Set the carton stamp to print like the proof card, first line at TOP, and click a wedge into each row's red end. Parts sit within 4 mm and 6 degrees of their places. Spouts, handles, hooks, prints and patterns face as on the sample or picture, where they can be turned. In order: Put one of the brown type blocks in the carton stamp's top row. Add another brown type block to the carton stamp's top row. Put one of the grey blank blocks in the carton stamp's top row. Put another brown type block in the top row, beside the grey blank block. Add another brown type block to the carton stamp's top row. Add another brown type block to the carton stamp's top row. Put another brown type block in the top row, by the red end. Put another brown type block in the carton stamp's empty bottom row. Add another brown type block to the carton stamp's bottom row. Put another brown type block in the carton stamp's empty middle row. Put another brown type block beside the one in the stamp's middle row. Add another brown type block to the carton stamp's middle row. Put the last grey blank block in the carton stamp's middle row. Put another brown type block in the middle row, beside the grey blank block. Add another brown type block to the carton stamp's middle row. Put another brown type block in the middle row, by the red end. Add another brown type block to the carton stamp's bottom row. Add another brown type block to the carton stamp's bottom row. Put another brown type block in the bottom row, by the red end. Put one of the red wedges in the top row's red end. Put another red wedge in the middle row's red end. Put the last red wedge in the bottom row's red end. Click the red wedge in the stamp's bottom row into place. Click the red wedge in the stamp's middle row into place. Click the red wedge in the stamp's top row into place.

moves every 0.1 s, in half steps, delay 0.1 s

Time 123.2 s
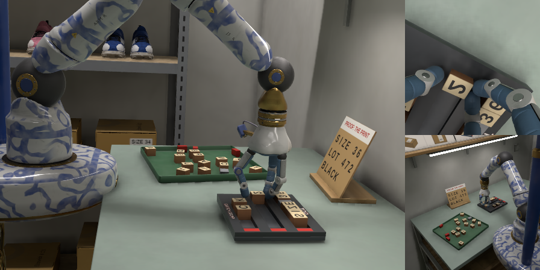C512 R538583506500600503599499511024t500457647i508505647m493504647e471475510

R497468512500488500500
R480464528500472500500
R466468543500456500500
R462478550500440500500
R461488554500430500500
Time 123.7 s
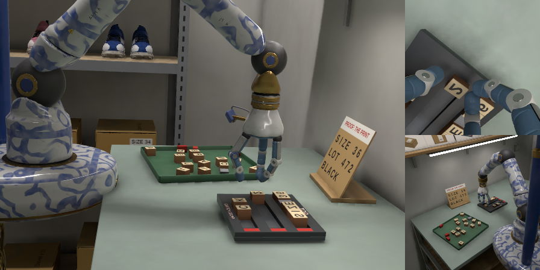C512 R532574515500600502590499543024t500457647i507505647m492504647e464468512

R461496556499426502500
R460500558499424502500
R463504556500424500500e482488499
R463504554500426500500
R461502556500424500500
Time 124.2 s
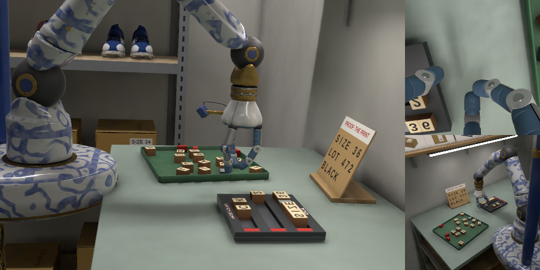C512 R521574530499600501540500592024t500457647i507505647m492504647e459464513

R460502558500424500500
R461504556500426500500
R461504556502426501500
R461504556502426501500
R461506556501428498500
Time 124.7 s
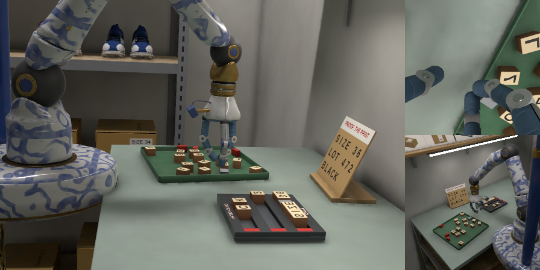C512 R510574545499600500470500595024t500457647i507505647m492504647e455461516

R461510554501440498500
R462512552502454501500
R470518542502474501500
R480522530500490500500
R490516516
